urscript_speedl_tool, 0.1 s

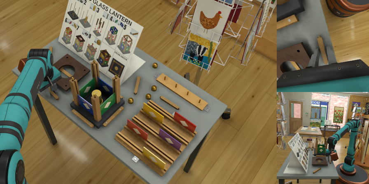R -342 1166 782, 0 100 0, -71 0 -70, 25. Camera 1172, 3 83 56, 100 -4 0

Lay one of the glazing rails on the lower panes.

speedl(in_tool([0.003, -0.005, 0.005, 0.00, 0.00, 0.00]), a=5)
rq_move(255)
